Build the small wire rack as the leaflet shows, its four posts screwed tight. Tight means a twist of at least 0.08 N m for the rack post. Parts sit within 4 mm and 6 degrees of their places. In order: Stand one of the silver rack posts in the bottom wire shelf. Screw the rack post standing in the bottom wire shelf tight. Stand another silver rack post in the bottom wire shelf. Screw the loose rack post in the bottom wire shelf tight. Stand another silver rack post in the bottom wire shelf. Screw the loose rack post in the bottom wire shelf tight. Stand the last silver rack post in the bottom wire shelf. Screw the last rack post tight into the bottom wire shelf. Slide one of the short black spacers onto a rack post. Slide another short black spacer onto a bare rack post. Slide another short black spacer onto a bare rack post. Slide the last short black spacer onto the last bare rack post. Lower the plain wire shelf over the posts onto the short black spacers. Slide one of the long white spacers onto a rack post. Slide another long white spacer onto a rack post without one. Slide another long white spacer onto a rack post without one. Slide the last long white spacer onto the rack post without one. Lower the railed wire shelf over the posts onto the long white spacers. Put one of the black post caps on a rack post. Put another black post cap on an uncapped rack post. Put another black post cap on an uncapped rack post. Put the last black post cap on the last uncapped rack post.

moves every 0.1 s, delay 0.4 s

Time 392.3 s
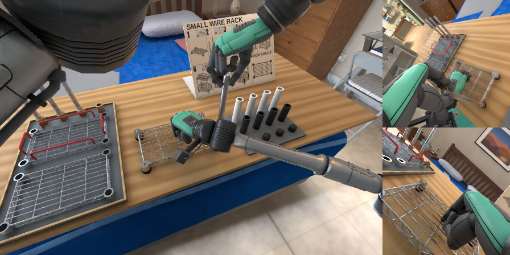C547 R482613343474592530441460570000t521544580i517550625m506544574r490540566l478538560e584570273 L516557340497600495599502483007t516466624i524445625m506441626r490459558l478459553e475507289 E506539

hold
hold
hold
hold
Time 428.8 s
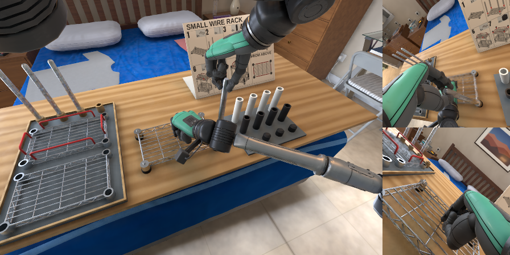C547 R481613344474592530441460570000t521544580i517551625m506544574r490540566l478538560e584570273 L516559339500600500564501423006t514465625i525442626m506445625r490460562l479461556e453505296 E506539

L498502504500557499500e455519497
L499502504499556499500i496511496l500499499e464523499
L499502504499555499500
L499502504499553499500t503485495r499499499l500499499
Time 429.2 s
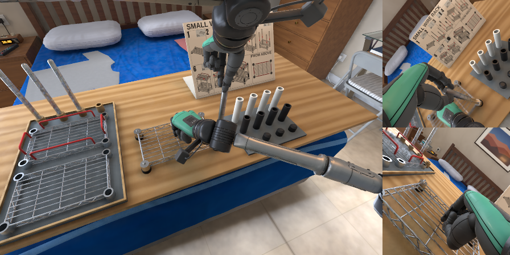C547 R482613343474592530441460570000t521544580i517551625m506544574r490540566l478538560e584570273 L515559339499600500490500401006t515464625i526442627m506445625r490460559l479461553e431507297 E506539

L500502505499552499500
L500502505499553499500
L500502505499554500500i498511496r500499499l500499499
L500502504499555500500e537517512
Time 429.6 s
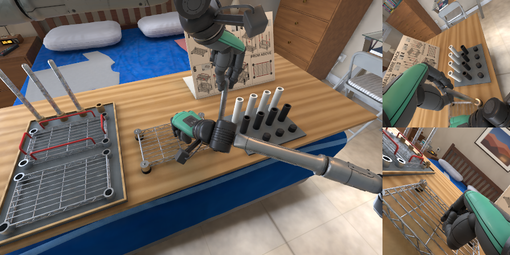C547 R482613343474592530441460570000t521544580i517551625m506544574r490540566l478538560e584570273 L515559339499600501423500437006t515464625i524441627m506445625r490459557l479460552e417515297 E506539

L501502504498556500500e549509510
L501502503498549499500e550502507
L501501502498538499500t501488496i497510497m500503499r500499500
L500501501499521500500t500495499i499504499m500501500
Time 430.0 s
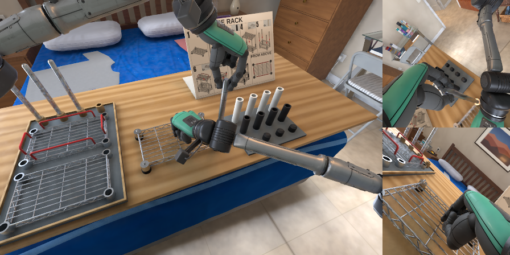C547 R481613343474592530441460570000t521544580i517551625m506544574r490540566l478538560e584570273 L516559340500600502400499505006t516464625i525440627m506445625r490458556l478459551e420526300 E506539

L500501501499506501500t499500500i501500500m500499500r500501500
L499501502500490501500t499501500i500499500m500498500r500501500e487498499
L499502502500477500500t499501500i500499500m500497500
L498502502500463500500t499502499i499498499m500496500
